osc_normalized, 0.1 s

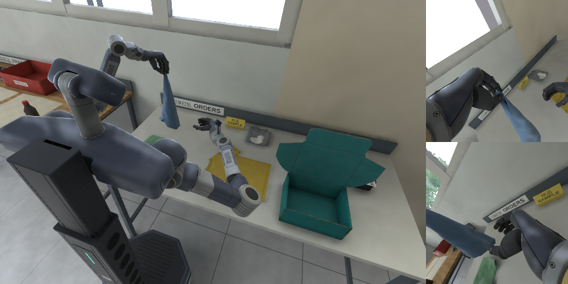R 538 -129 221, 11 98 -17, 99 -11 0, 40, tips 15 19 124, 21 74 125, 4 74 125, -13 75 122, -27 76 109. L 560 50 467, 22 -34 -91, -83 42 -36, 0, tips 15 -41 122, 21 -55 124, 4 -55 125, -12 -51 122, -27 -54 110. Base. Camera -334 -491 923, 72 22 -66, 33 -94 4

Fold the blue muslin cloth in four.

[0.007, -0.002, 0.000, 0.000, 0.000, 0.022, 0.17, 0.000, 0.000, 0.000, 0.000, 0.000, 0.000, 0.000, 0.000, 0.000, 0.000, 0.000, 0.000, 0.000, 0.000, 0.000, -0.022, 0.008, -0.005, 0.018, -0.009, -0.073, 1.00, 0.000, 0.000, 0.000, 0.000, 0.000, 0.000, 0.000, 0.000, 0.000, 0.000, 0.000, 0.000, 0.000, 0.000, 0.000, 0.000, 0.000, 0.000]
